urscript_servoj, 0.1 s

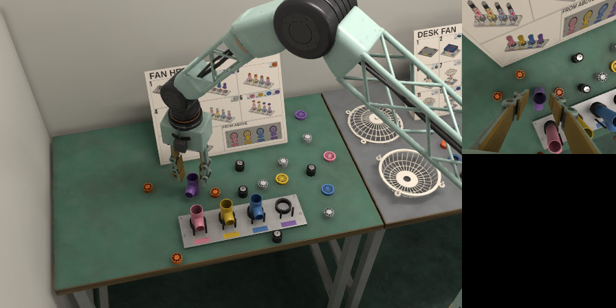R joints 46 57 84 0 39 75, 659 -643 879, 0 0 -100, -86 51 0, 58. Torso joints 215. Base. Camera 758 382 2144, -14 -64 -75, -98 22 -1
servoj([0.7967, 1.0008, 1.4640, 0.0010, 0.6794, 1.3048])
rq_move(171)
set_torso([0.215])
set_base([0.000, 0.000, 0.0000])

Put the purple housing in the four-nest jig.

rq_move(216)
set_base([0.000, 0.000, 0.0001])
